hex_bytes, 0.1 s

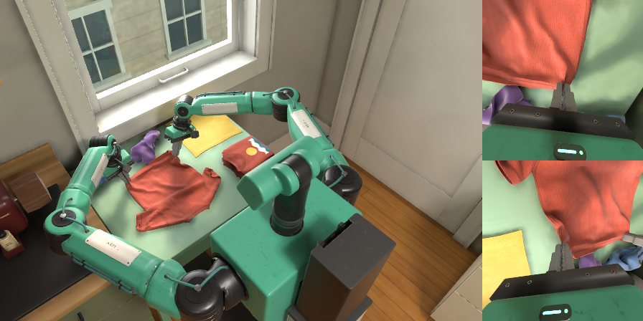R -255 1102 1048, -26 94 -23, -62 -34 -70, 2. L -428 1119 922, 15 98 11, -75 18 -63, 4. Base. Camera 1912, 0 74 67, 100 -1 0

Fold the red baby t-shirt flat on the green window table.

7FE7C48067AE7DB83AF668018028127E57E9805F2A800800800
